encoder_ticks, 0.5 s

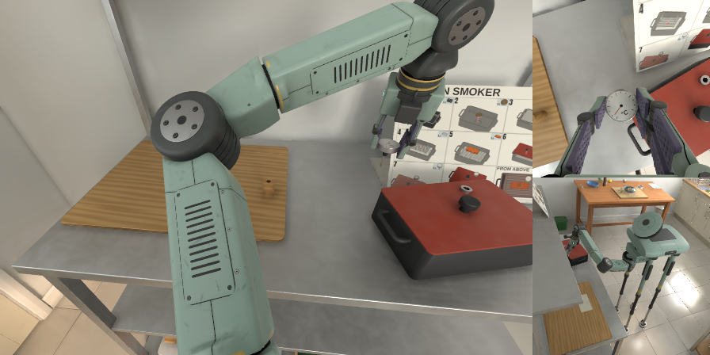R joints -30 115 66 95 78 99 -53, 713 -207 201, 32 -9 -94, -30 -95 -1, 42. Torso joints 574. Base. Head 6 38. Camera 242 9 456, 78 8 -62, 11 -99 0
1708,3359,2803,3125,2934,3170,1440,42,574,0,0,2048,2117,2481

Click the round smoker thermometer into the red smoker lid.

1942,3370,2873,2994,2995,3193,1332,32,575,0,0,2048,2117,2481
